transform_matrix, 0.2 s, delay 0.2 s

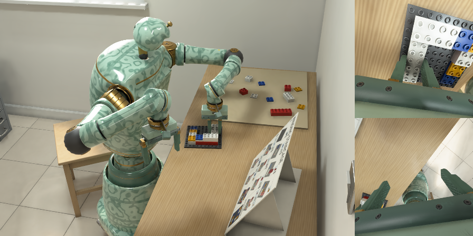R 404 -411 233, 0 0 -100, -55 -83 -1, 110. L 424 47 28, 1 -1 -100, -95 -32 0, 31. Base. Camera 971 -1417 1144, -37 74 -56, 91 42 -5
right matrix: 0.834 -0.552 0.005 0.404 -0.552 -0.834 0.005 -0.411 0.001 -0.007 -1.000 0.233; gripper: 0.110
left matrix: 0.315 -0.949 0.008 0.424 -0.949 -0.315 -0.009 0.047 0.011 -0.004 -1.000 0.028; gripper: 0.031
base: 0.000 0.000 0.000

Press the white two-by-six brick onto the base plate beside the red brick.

right matrix: 0.834 -0.552 0.005 0.404 -0.552 -0.834 0.005 -0.411 0.002 -0.007 -1.000 0.234
left matrix: 0.323 -0.946 0.007 0.423 -0.946 -0.323 -0.009 0.047 0.011 -0.004 -1.000 0.030; gripper: 0.041
